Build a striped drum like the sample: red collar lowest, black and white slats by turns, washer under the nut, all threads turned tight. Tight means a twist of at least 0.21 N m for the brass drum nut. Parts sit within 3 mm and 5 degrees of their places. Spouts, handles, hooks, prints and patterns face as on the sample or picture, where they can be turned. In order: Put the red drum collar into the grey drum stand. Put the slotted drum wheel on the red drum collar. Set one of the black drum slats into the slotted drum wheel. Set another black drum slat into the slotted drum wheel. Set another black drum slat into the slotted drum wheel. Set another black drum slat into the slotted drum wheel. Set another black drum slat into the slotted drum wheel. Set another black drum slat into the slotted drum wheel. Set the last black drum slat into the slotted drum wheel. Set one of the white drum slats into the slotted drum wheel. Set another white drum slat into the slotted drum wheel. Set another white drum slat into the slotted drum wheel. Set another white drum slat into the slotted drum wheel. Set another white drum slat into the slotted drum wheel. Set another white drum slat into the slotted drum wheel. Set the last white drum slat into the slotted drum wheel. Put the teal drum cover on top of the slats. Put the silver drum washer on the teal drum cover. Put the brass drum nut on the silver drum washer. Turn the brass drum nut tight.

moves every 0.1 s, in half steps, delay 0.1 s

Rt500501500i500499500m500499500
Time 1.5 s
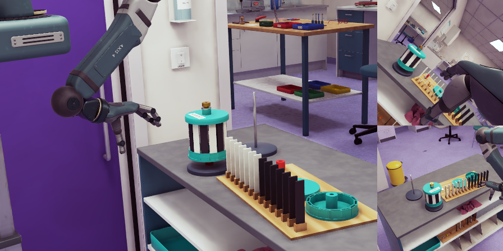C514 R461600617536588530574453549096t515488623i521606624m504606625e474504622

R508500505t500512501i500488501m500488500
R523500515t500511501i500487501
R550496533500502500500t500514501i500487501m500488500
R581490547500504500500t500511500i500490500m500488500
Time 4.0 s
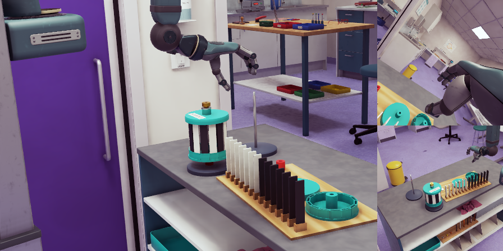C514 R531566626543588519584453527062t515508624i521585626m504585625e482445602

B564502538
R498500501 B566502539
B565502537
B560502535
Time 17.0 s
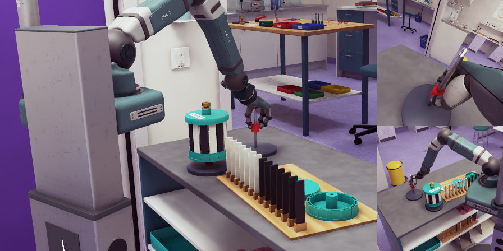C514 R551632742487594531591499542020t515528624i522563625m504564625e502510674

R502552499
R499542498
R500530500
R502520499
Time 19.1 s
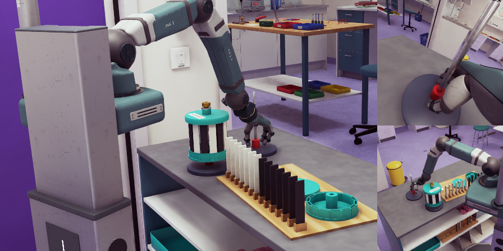C514 R551646742487594532591499542046t515516624i521577626m504577625e504522677

R508476482500502500500
R517462460500508500500
R524456432500512500500
R530466402500516500500
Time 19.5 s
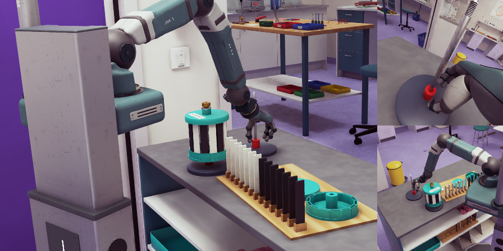C514 R553640736488594532592498538046t515516624i521577626m504577625e505517675

R529482383500520500500
R528494374500522500500
R528496373500522500500
R529496370498524501500
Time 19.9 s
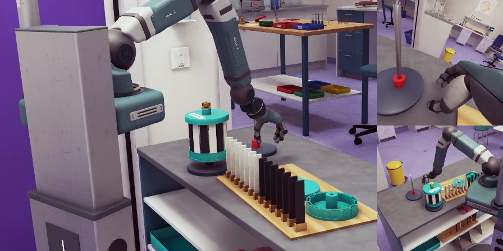C514 R559637716492594534596498527046t515516624i521577626m504577625e509508665

R531496369498524501500
R531496369498526501500
R528496368500528500500
R529496370500528500500
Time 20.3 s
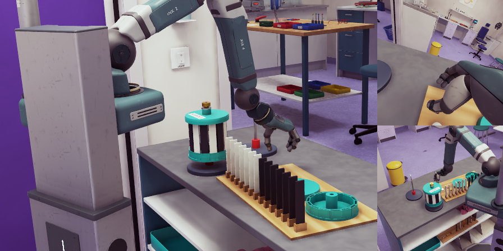C514 R565636686499594534600499507046t515516624i521577626m504577625e515503653

R529494370498528501500
R529496370498528501500
R530496367498530501500
R530496367500530500500
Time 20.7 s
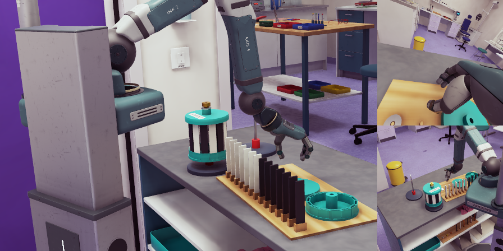C514 R571635660505594534599499487046t515516624i521577626m504577625e520501639

R527496366500530500500
R528496368498530501500
R527494366498530501500
R528494368498528501500
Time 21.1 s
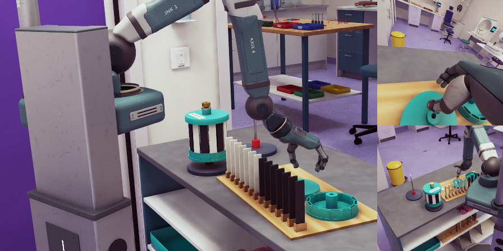C514 R576634637511594533595500469046t515516624i521577626m504577625e523500623

R528496368500528500500
R526500375500526500500
R522506387500524500500
R514512418500516500500
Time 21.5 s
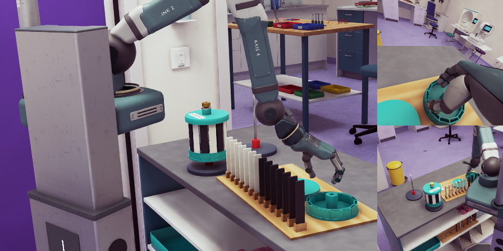C514 R582633609518594530586500449046t515516624i521577626m504577625e523500609

R509516450498510501500
R502512478
R501506491
hold
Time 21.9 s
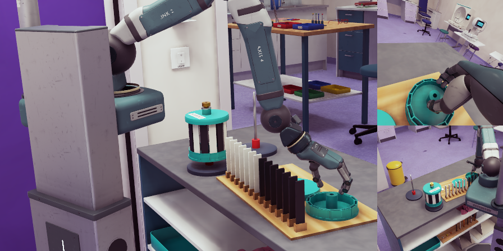C514 R584636600519594528583500444046t515516624i521577626m504577625e524503602

hold
R500506500
R501514502
R501524502500500500500
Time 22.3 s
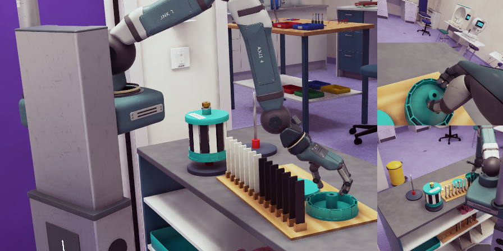C514 R584637599519594528583500444046t515516624i521577626m504577625e524503602

R501528502
R500526500
R500518500
R500510500
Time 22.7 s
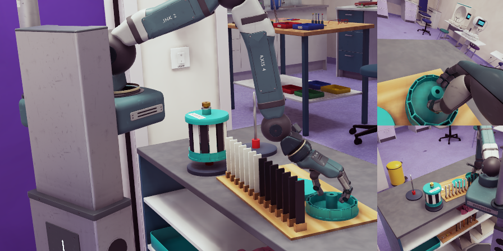C514 R584642600519594528583500444046t515516624i521577626m504577625e526508602

hold
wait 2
Rt500512500i500488500m500488500
hold
Rt500511501i500487500m500487500
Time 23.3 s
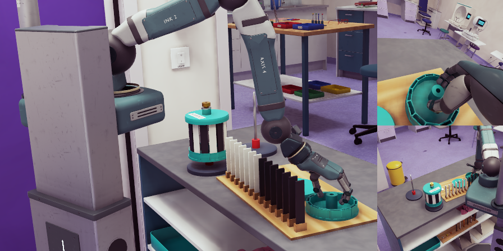C514 R584643600519594528583500444042t515518624i521575626m504575626e527509602

Rt500509500
Rt500500499i500498499m500499499
Rt500507497i500495498m500498498
Rt501513496i500491497m501496498
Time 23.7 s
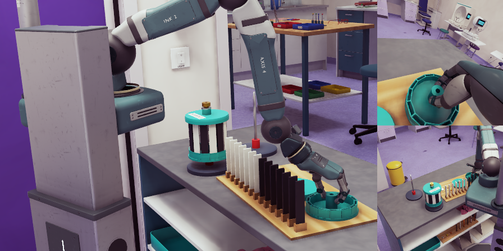C514 R584643600519594528583500444024t515526625i521565626m504565626e527509602

Rt501515496i500490497m501495498
Rt501515496m501494498
Rt501515496i499490497m500494498
R500498500
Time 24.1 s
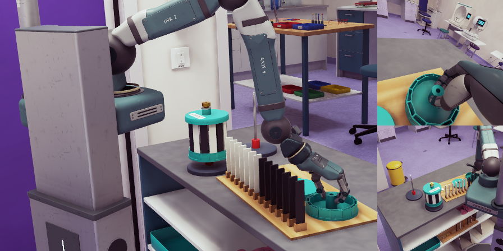C514 R584643600519594528583500444023t515527624i522564625m504565625e527509602

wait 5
R500492500
R499484503
R496472512499498498500
R492458531499494498500
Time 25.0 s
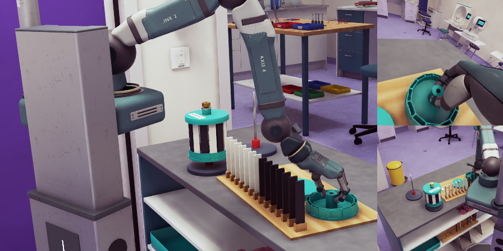C514 R584642600519594528583500444023t515527624i521564625m504565625e526508602

R482444562500488500500
R476436590501482502500
R472434608500476500500
R470434615500474500500
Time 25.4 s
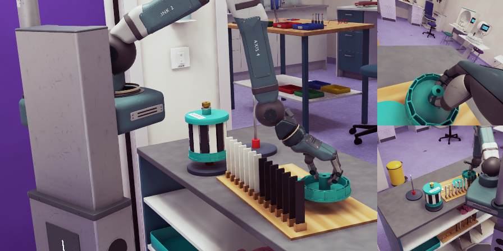C514 R582633608518594529586500449023t515527624i521564625m504565625e522498609

R472434619500474500500
R472436621501474502500
R473438623501472502500
R471442624500472500500
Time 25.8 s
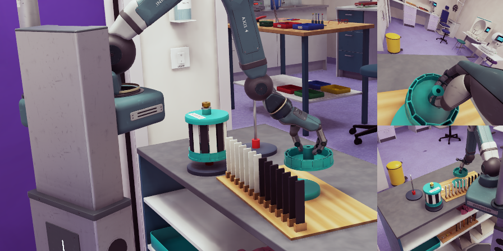C514 R575618634512594532594500467023t515527624i521564625m504565625e513486621

R472444626502472499500
R473444629502472499500
R474446631501472502500
R474450631501472502500
